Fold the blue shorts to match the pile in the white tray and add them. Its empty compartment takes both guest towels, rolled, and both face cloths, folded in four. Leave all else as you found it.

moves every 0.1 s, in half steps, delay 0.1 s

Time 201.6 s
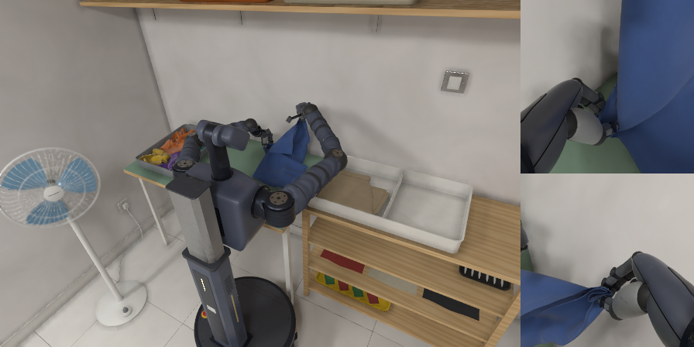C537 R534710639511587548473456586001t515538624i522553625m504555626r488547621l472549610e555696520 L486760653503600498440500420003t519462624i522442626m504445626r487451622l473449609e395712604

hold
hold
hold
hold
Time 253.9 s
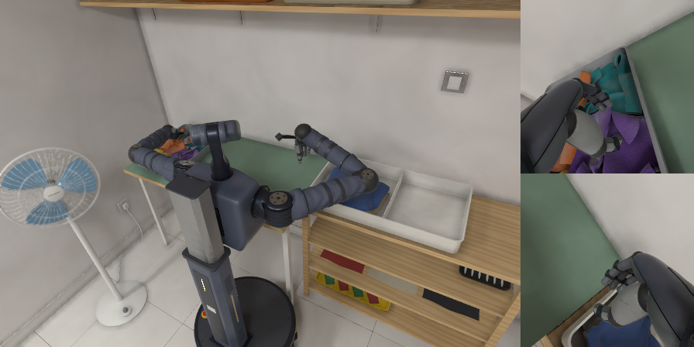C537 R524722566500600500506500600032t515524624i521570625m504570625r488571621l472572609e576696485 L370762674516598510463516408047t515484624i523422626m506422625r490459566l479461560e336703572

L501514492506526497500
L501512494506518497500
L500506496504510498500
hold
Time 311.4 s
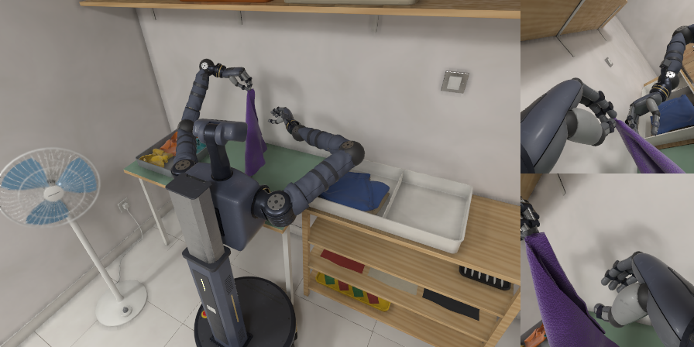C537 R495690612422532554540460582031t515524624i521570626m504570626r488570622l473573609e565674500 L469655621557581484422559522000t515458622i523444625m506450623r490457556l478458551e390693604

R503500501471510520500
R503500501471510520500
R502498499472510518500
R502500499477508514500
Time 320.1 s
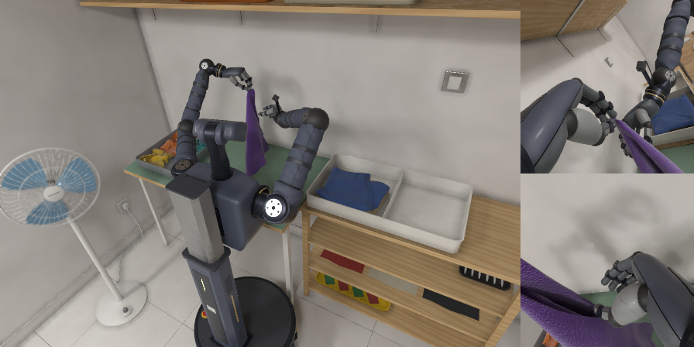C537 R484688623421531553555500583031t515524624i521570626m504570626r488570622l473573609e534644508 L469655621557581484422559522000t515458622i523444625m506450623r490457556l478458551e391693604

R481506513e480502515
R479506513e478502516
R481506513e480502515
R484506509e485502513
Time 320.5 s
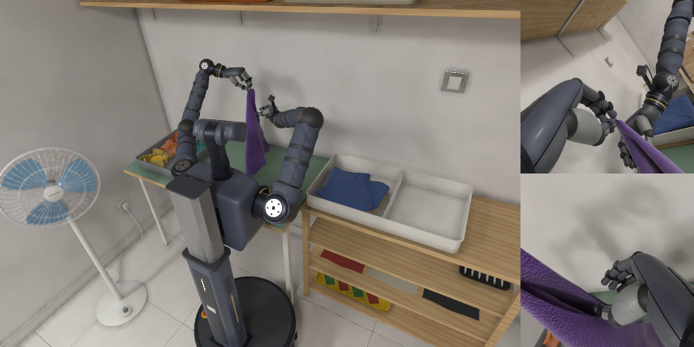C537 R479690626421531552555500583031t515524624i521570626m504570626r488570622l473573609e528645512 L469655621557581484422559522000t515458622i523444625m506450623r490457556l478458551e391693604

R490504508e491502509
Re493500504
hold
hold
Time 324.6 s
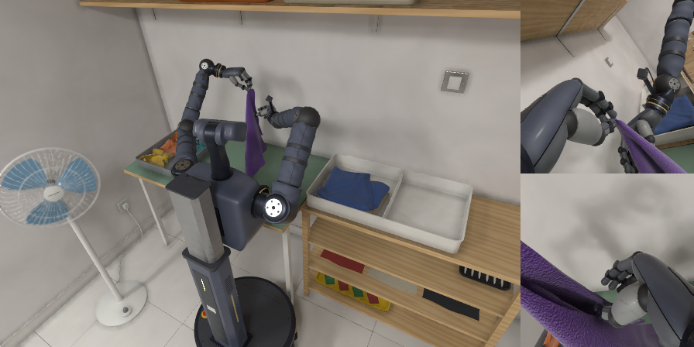C537 R478690627421531553555500583031t515524624i521570626m504570626r488570622l473573609e527645513 L469655621557581484422559522000t515458622i523444625m506450623r490457556l478458551e390693604

hold
hold
hold
R500504500t500503500i500498500m500498500r500499500l500499500
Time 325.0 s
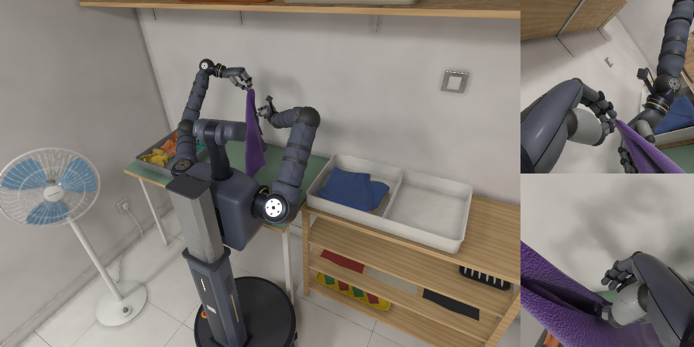C537 R478690627421531553555500583031t515524624i521570626m504570626r488570622l473573609e527645513 L469655621557581484422559522000t515458622i523444625m506450623r490457556l478458551e390693604

R501512502t501505499i500497499m500498499r500493500l500493500
R501520504t501511498i500494499m500497499l500493500
R501524504t500503500i500498500r500494500
R499526504t500506499i500497500m500498500l500497500
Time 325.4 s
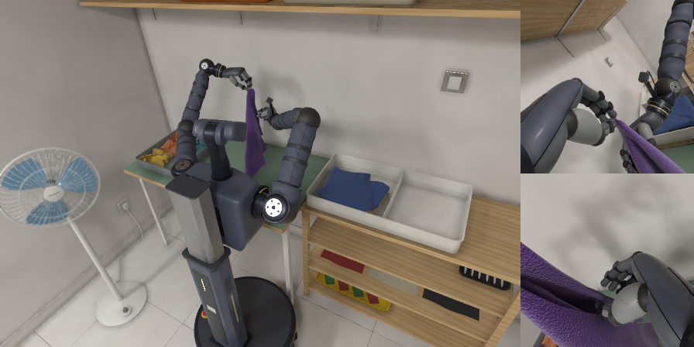C537 R478694628421531553555500583020t516532623i521565625m504567625r488564622l473566609e527647515 L469655621557581484422559522000t515458622i523444625m506450623r490457556l478458551e390693604

R499526504t499495501i500502500m500500501r500504500l500503500
R501524504l500504500
R501524504
R501524504
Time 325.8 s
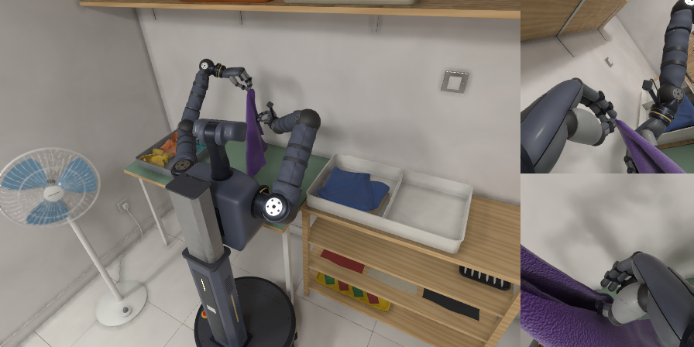C537 R478699629421531553555500583024t515528624i521567625m504567626r488567622l473568609e528649517 L469655621557581484422559522000t515458622i523444625m506450623r490457556l478458551e390693604

R501526504
R501526504
R501526504
R503526503
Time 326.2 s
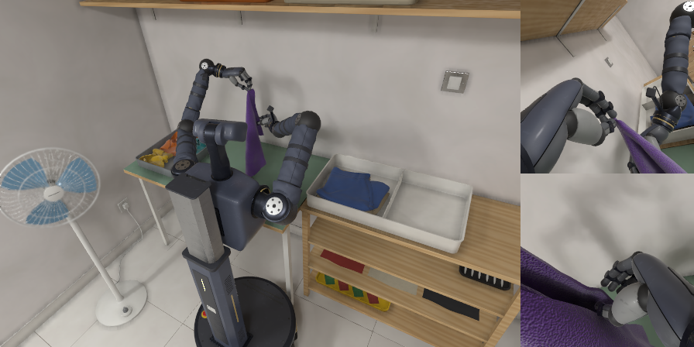C537 R478704630421531553555500583025t515527624i521567625m504567626r488568622l473569609e528652520 L469655621557581484422559522000t515458622i523444625m506450623r490457556l478458551e390693604

R503524503
R503524503
R501526504
R501526504
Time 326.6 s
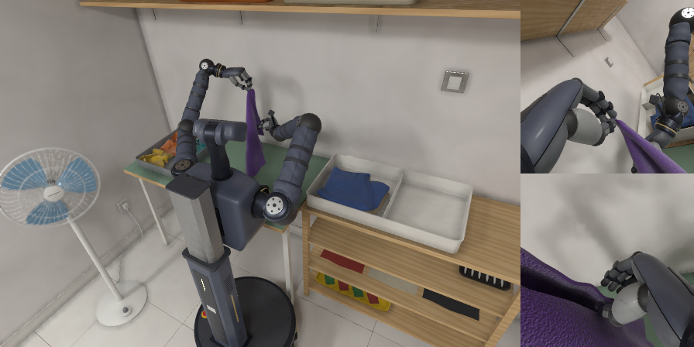C537 R479710631421531553555500583025t515527624i521567625m504567626r488568622l473569609e529656522 L469655621557581484422559522000t515458622i523444625m506450623r490457556l478458551e390693604

R501526502
R501524502e514524510
R503524503e516528510
R505518503e511520507
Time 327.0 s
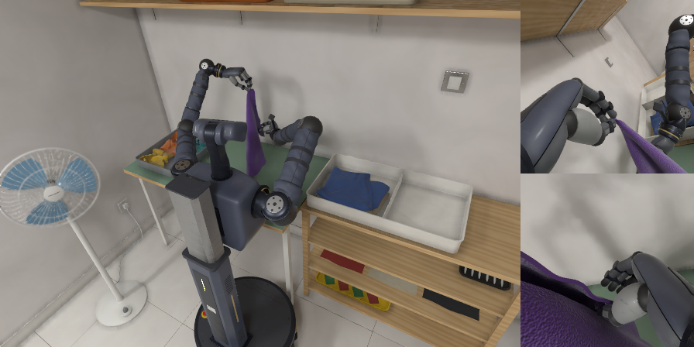C537 R479716631421531553555500583025t515527624i521567625m504567626r488568622l473569609e531660525 L469655621557581484422559522000t515458622i523444625m506450623r490457556l478458551e390693604

R503512501e504512505
R500506500e501506504
Re499502503
hold
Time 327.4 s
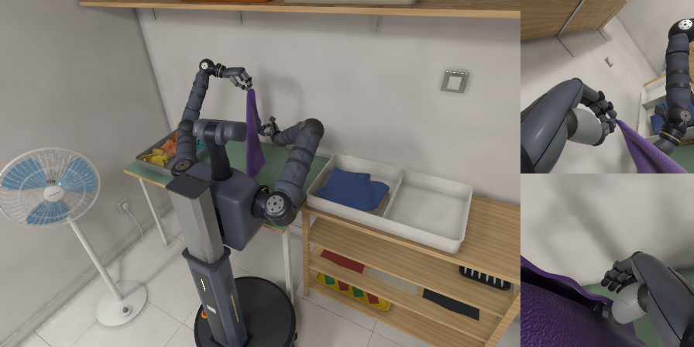C537 R479718632421531553555500583025t515527624i521567625m504567626r488568622l473569609e532663526 L469655621557581484422559522000t515458622i523444625m506450623r490457556l478458551e391693604

hold
hold
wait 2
Rt500505500i500497500m500494499r500495500l500495500
R501498497
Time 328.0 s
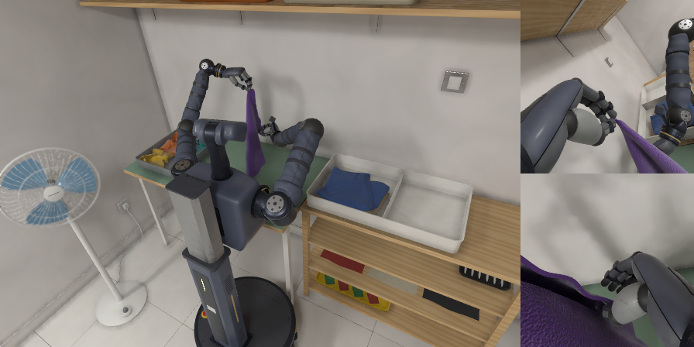C537 R479718632421531553555500583025t515527624i521567625m504567626r488567622l473569609e532663526 L469655621557581484422559522000t515458622i523444625m506450623r490457556l478458551e390693604

R501498496t500505500i500497500m500494499r500495500l500495500
R502498493t500504500i500497500m500496500r500495500l500495500
R502498493t500504500i500497500m500496500r500495500l500495500
R503498495t500504500i500497500m500496500r500495500l500495500
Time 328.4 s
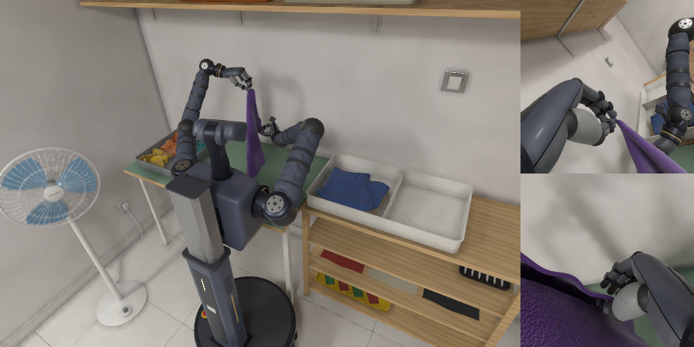C537 R479718631421531553555500583013t515533624i521563625m504560625r488560622l472562609e533663525 L469655621557581484422559522000t515458622i523444625m506450623r490457556l478458551e390693604

R501498496t500504500i500496500m500496500r500495500l500495500
R500498494t500504500m500496500r500495500l500495500
R500496494t500504500i500496500m500496500r500495500l500494500
R502496493t500504500i500496500m500496500r500495500l500494500
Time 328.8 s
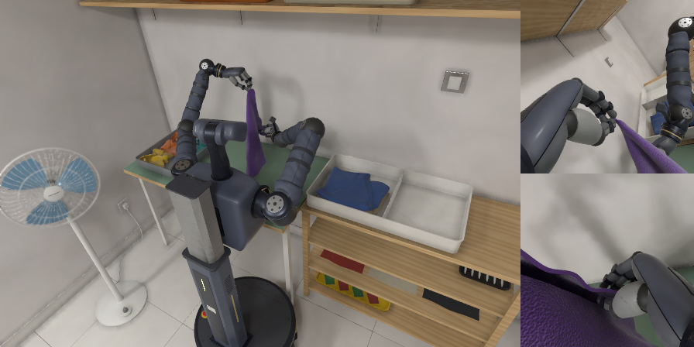C537 R480717630421531553555500583004t515538624i521559625m504555625r488554622l472556609e533662524 L469655621557581484422559522000t515458622i523444625m506450623r490457556l478458551e390693604

Rt500504500i500496500m500495500r500495500l501494500
R503498495t500506500i500496500m500495500r500495500
R501498496t500507499i500495500m500494499
R501498496t500506499i500495500
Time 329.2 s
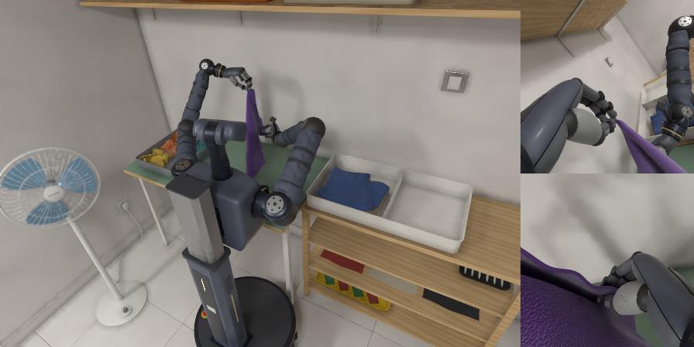C537 R480717629421531553555500583000t514539626i521555626m503552627r487548622l473549609e534661523 L469655621557581484422559522000t515458622i523444625m506450623r490457556l478458551e390693604

Rt501503498i500493499m501497498
Ri500493498
Rt501509497i499496498m501496498
Rt501516495i499494497m500495498
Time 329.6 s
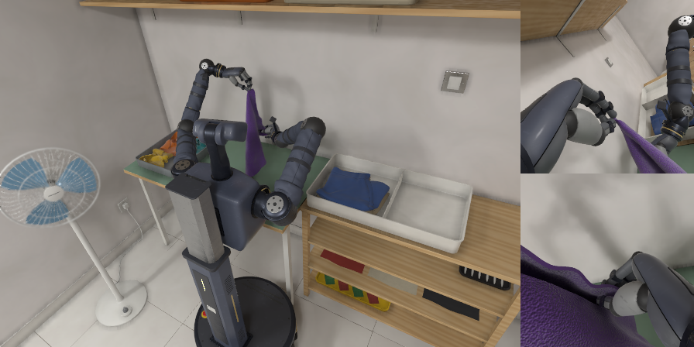C537 R480717628421531553555500583000t515537625i522551626m504550626r487547622l473549609e534661523 L469655621557581484422559522000t515458622i523444625m506450623r490457556l478458551e390693604

Rt502521494i499492497m500494498
Rt502520493
hold
Rm501493497
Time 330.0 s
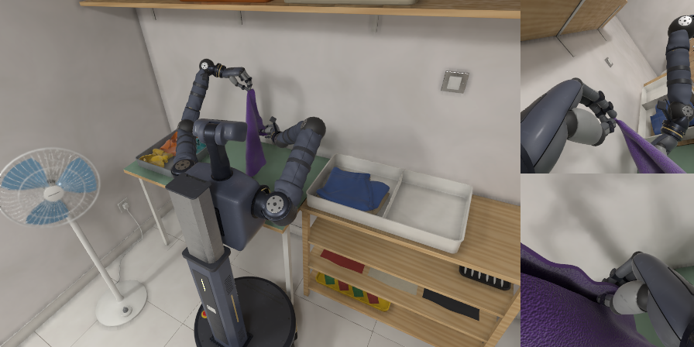C537 R480717628421531553555500583000t515539625i522553626m503551626r487547622l473549609e534661523 L469655621557581484422559522000t515458622i523444625m506450623r490457556l478458551e390693604

hold
hold
hold
hold
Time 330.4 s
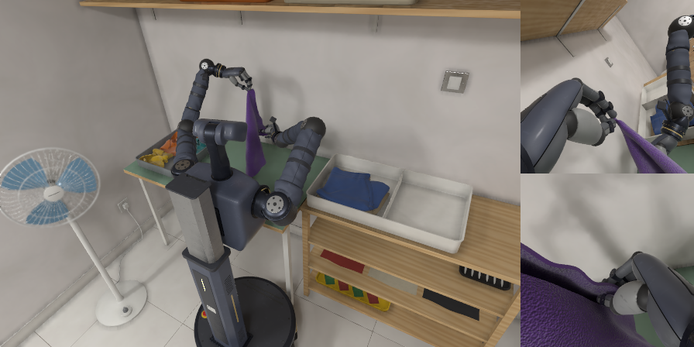C537 R480717628421531553555500583000t515539625i522553626m503550626r487547622l473549609e534661523 L469655621557581484422559522000t515458622i523444625m506450623r490457556l478458551e390693604

hold
hold
hold
hold
hold
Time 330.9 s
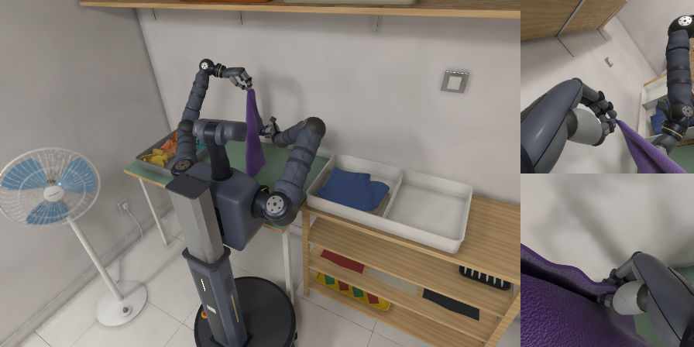C537 R480717628421531553555500583000t515539625i522553626m503550626r487547622l473549609e534661523 L469655621557581484422559522000t515458622i523444625m506450623r490457556l478458551e390693604

hold
hold
hold
hold
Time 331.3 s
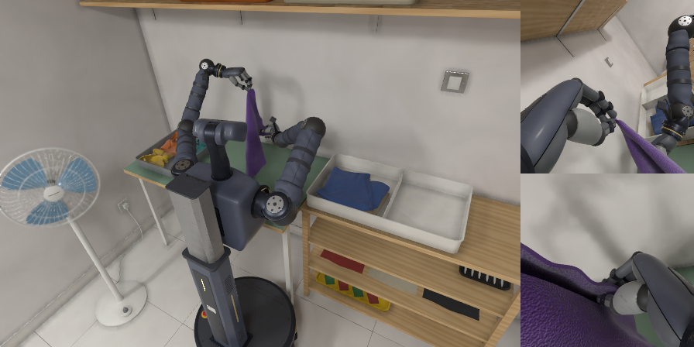C537 R480717628421531553555500583000t515539625i522553626m503550626r487547622l473549609e534661523 L469655621557581484422559522000t515458622i523444625m506450623r490457556l478458551e390693604

R506500498505496496500 L500500500
R513498496507492489500 L502502499
R521496493510486484500 L503502501
R525494492512484479500 L503502501500498500500
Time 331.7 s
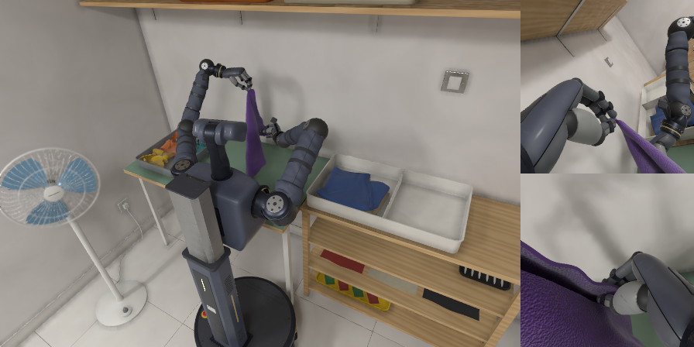C537 R482717628420534550552494585000t515539625i522553626m503550626r487547622l473549609e536662523 L469655621557581484422559522000t515458622i523444625m506450623r490457556l478458551e390693604

R526494489513484477500 L503504503
R524490490514482479500e556538477 L503504503500498500500
R526490489514482479500e563550475 L503504501500498500500
R528490489514482479500 L503504501500496500500
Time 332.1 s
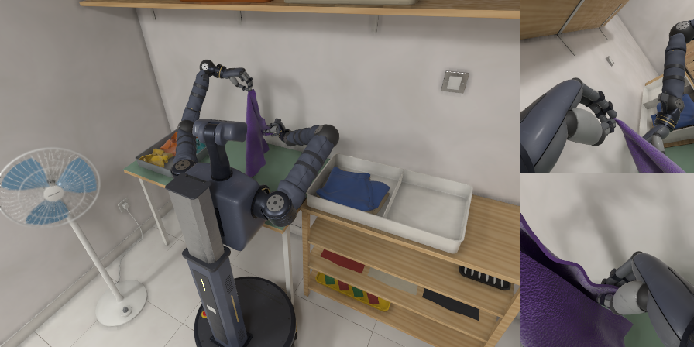C537 R487716625421542544538478590000t515539625i522553626m503550626r487547622l473549609e546667519 L470656621557581485422559521000t515458622i523444625m506450623r490457556l478458551e390694604

R525488487514482479500 L503504501
R521488487512482479500 L501504502500498500500
R521488487512484479500 L503502503
R528488491512486479500t501519493 L503502503500498500500
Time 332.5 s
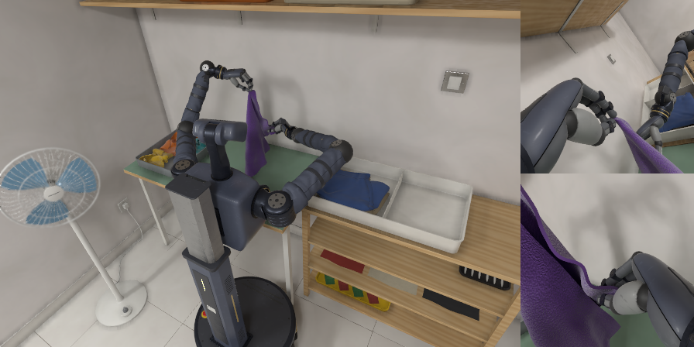C537 R492713622424553537519463591000t515539625i522553626m503550626r487547622l473549609e561689512 L470657622557581486421559519000t515458622i523444625m506450623r490457556l478458551e390694604

R528486489512486479500 L503502503
R523484486513484481500 L501504502500498500500e491498499
R520480485515482480500 L501504502500498500500
R520482485514482479500 L501502502500498500500
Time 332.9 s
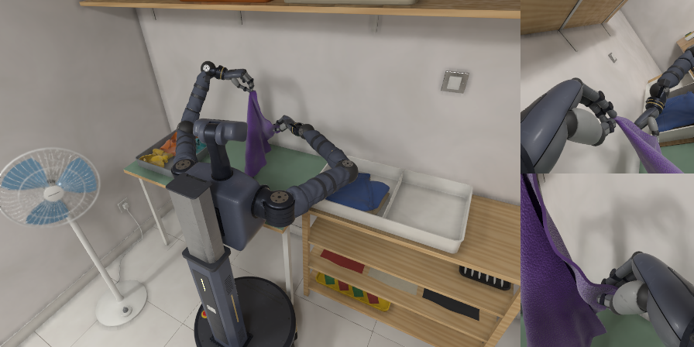C537 R498711620428560534505455589000t516539625i522553626m503550626r487547622l473549609e564704510 L471657623557581487421559518000t515458622i523444625m506450623r490457556l478458551e389694604

R522482484514482479500 L503504503500498500500
R522482484514482479500 L503504503500498500500
R522482482510490480500 L501502504500496500500
R522480482507502483500 L501502502500496500500
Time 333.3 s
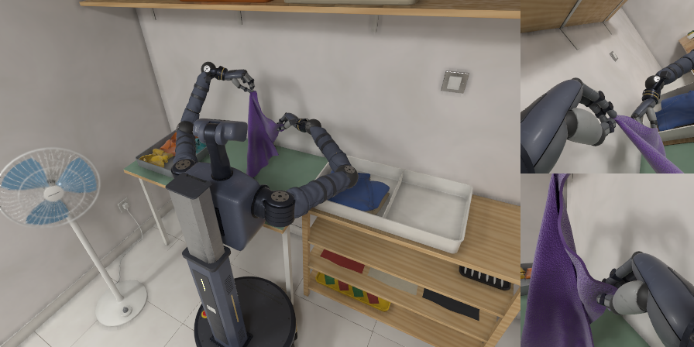C537 R503708616434568532486447584000t516539625i522553626m503550626r487547622l473549609e564709509 L472658624557581488421559517000t515458622i523444625m506450623r490457556l478458551e389695604

R523476480504508486500 L500502500500496500500
R522474478502510487500e520454472 L503502501500494500500
R525472479504510486500e518450471 L503504503500494500500
R524470477504510486500e516452467 L503504503500494500500
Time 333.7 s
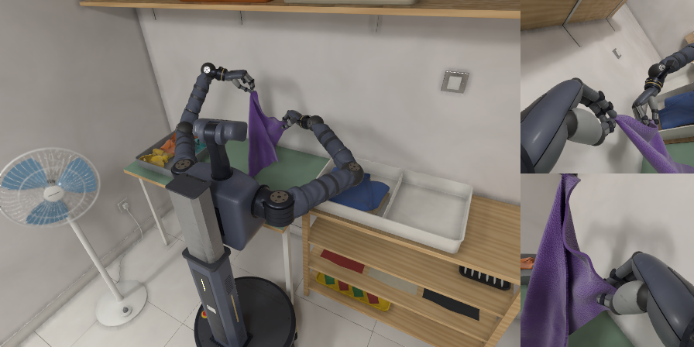C537 R509702612445574539485446583000t516539625i522553626m503550626r487547622l473549609e569700502 L472659624558581490420559513000t515457622i523444625m506450623r490457556l478458551e387695604

R524468477502510487500e513458470 L503504503
R524464477502510487500 L503502501500496500500
R522462478502510487500 L501504502500494500500
R522464476504510486500 L501504504500494500500
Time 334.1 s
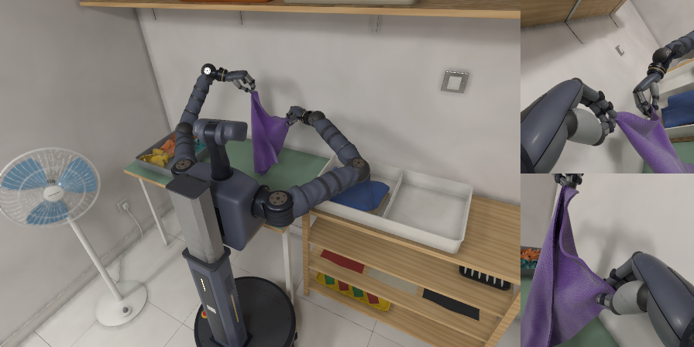C537 R515695607456579544486446583000t516539625i522553626m503550626r487547622l473549609e571691496 L473660625558581492420559510000t515457622i523444625m506450623r490457556l478458551e386696603

R520462477504510486500 L501504504500494500500
R520462479502512487500 L503504503500494500500
R519460481502512487500 L503502503500496500500
R516462480504510486500 L503502503500496500500
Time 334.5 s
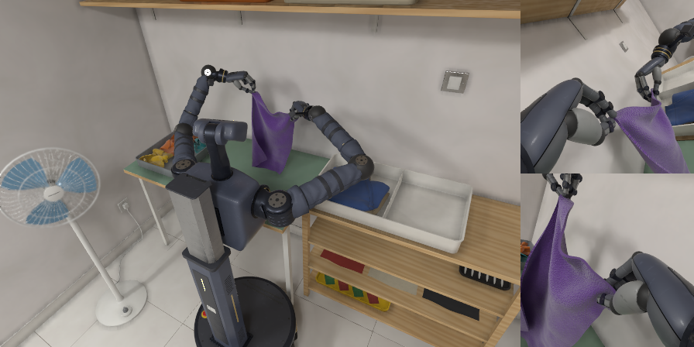C537 R519688603467581548487445583000t516539625i522553626m503550626r487547622l473549609e572685491 L473661626558581494419559507000t515457622i523444625m506450623r490457556l478458551e385697603

R515462480502514487500 L503504503500494500500
R511464484501520489500e494458481 L503504503502492499500
R510462484501524491500e492456482 L501504502500492500500
R509460482503526491500e491458484 L501504502500492500500
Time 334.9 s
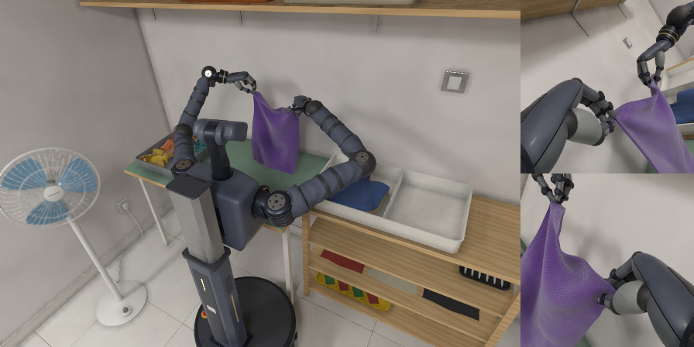C537 R523680600480583553493445583000t516539625i522553626m503550626r487547622l473549609e572678487 L474662627559581498419559504000t515457622i523445625m506450623r490457556l478458551e385697603

R510460484503528491500 L503502503500492500500
R508460485501528491500 L503504503500492500500
R506458485501528491500 L504504505500490500500
R504456486501528491500 L501504504500490500500
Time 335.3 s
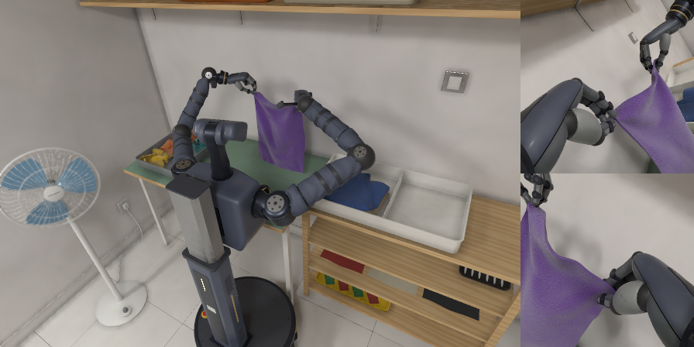C537 R526670596499582557508443582000t516539625i522553626m503550627r487547622l473549609e569667485 L475663628559581502419559497000t515457622i523445625m506450623r490457556l478458551e383698603

R504462488501524491500 L501504502500492500500
R503472491502518493500 L503502501
R503484495501510496500 L503502501500498500500
hold
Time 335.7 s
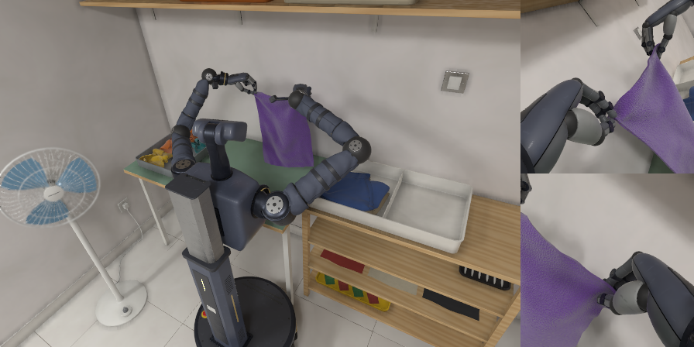C537 R527664594511581557516442580000t515539625i522553626m503550627r487547622l473549609e565662485 L475663629559581504419559494000t515457622i523445625m506450623r490457556l478458551e382698602

hold
hold
hold
hold
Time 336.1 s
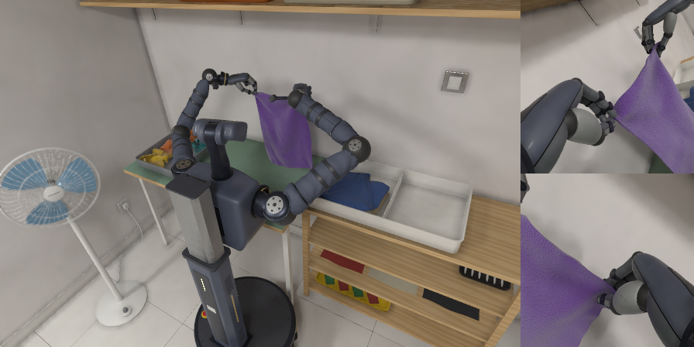C537 R527664594511582557516442580000t515539625i522553626m503550627r487547622l473549609e565662485 L475663629559581504419559494000t515457622i523445625m506450623r490457556l478458551e382698602

hold
hold
hold
hold
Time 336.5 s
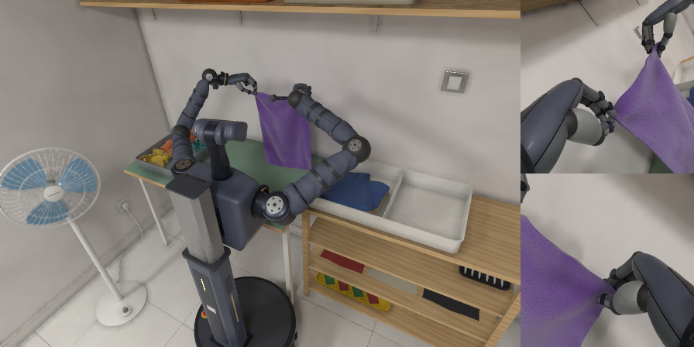C537 R527664594511582557516442580000t515539625i522553626m503550627r487547622l473549609e565662485 L475663629559581504419559494000t515457622i523445625m506450623r490457556l478458551e382698602

hold
hold
hold
hold
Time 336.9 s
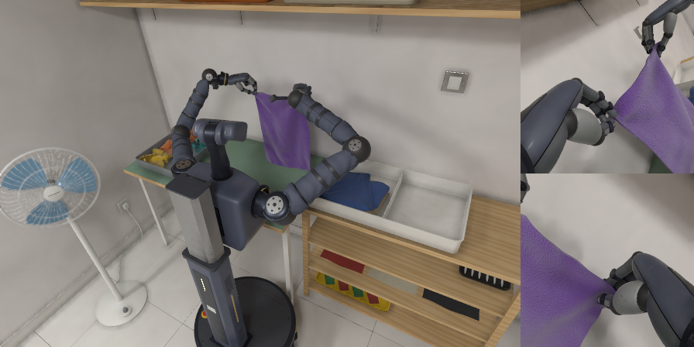C537 R527664594511582557516442580000t515539625i522553626m503550627r487547622l473549609e565662485 L475663629559581504419559494000t515457622i523445625m506450623r490457556l478458551e382698602

hold
hold
hold
hold
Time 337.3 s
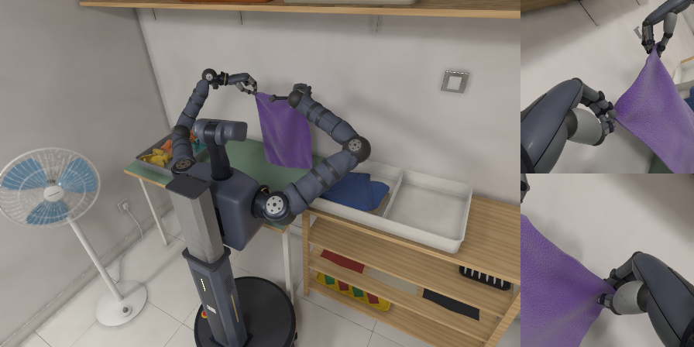C537 R527664594511582557516442580000t515539625i522553626m503550627r487547622l473549609e565662485 L475663629559581504419559494000t515457622i523445625m506450623r490457556l478458551e382698602

hold
hold
hold
hold
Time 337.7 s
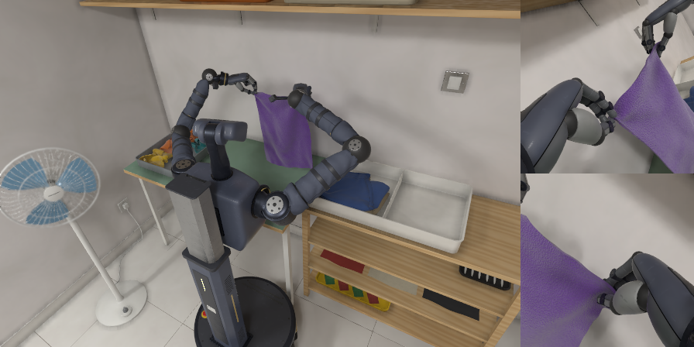C537 R527664594511582557516442580000t515539625i522553626m503550627r487547622l473549609e565662485 L475663629559581504419559494000t515457622i523445625m506450623r490457556l478458551e382698602

hold
hold
hold
hold
